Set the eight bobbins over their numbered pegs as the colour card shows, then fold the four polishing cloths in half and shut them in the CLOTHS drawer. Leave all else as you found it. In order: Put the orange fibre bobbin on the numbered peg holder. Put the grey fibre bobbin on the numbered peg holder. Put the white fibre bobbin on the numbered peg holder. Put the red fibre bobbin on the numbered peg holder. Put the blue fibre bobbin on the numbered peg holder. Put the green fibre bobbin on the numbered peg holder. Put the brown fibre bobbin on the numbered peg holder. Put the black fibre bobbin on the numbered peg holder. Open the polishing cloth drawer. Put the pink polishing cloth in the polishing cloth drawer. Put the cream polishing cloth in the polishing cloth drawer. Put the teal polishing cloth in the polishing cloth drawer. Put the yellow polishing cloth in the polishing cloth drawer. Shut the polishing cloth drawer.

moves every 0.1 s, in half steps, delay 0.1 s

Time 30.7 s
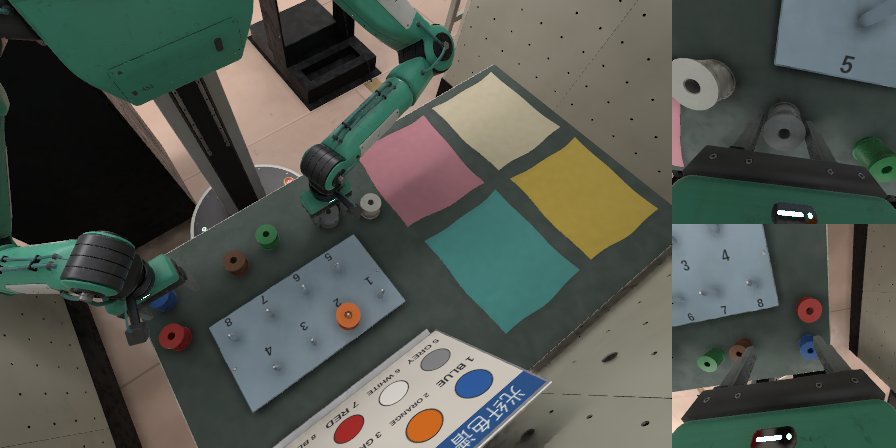C565 R414664290500600500417500444085e330646304 L487696351500600500417500444060e544636424

hold
L500500503499500498496
hold
L500498503500500500496
hold
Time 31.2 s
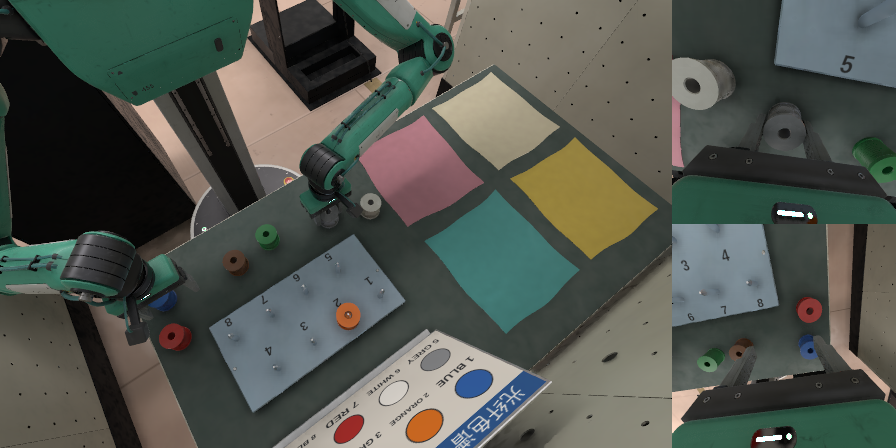C565 R414664290500600500417500444085e330646304 L487696351500600500417500444051e544636424

L500498500
hold
L498498501500500500496
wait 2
L498474501
L500448500
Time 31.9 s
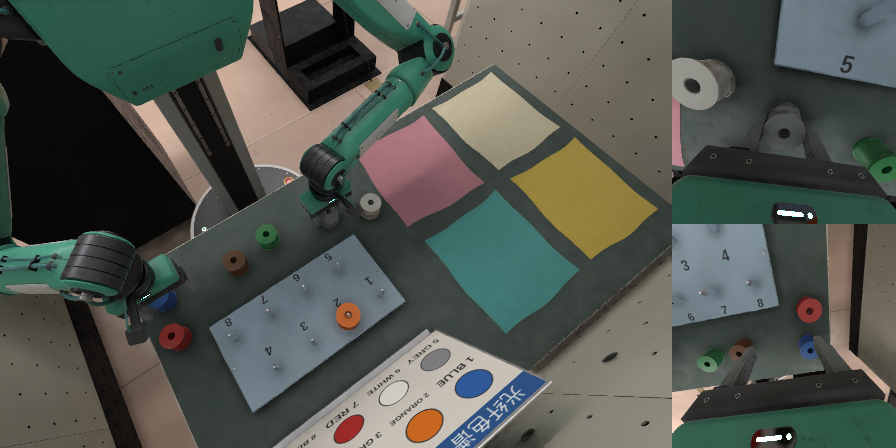C565 R414664290500600500417500444085e330646304 L487696351500600500417500444051e544636424

L500420497
L501408492e519472475
L506418465500500500500e513472455
L511436436
L514462413
